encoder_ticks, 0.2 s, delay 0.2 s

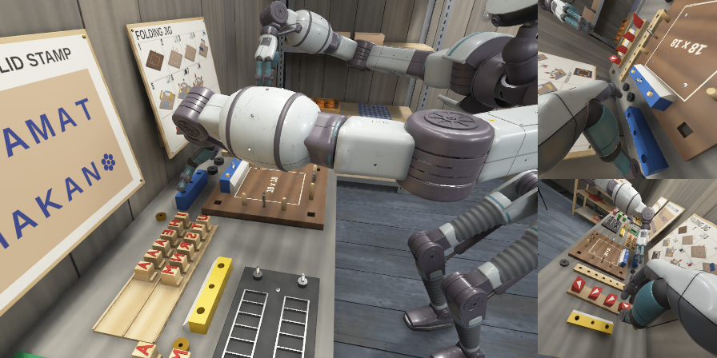R joints 115 73 -59 91 112 -82 -41, 716 -462 211, 0 1 -100, 49 87 1, 19, tips 21 38 153, 34 78 155, 9 78 154. L joints 124 16 -88 54 122 -59 -92, 970 -69 73, 42 -16 -89, 36 93 0, 119, tips 21 35 139, 29 -151 139, 6 -151 140. Torso joints 288. Camera 893 695 479, -14 -86 -50, -99 15 1
3352,2875,1379,3080,3322,1109,1581,19,21,38,153,34,78,155,9,78,154,3459,2232,1044,2664,3430,1378,1005,119,21,35,139,29,-151,139,6,-151,140,288

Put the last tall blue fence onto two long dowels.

3352,2875,1379,3081,3322,1109,1581,20,21,39,153,34,78,155,9,79,154,3442,2238,1053,2665,3415,1409,975,119,21,35,139,29,-151,139,6,-151,140,288
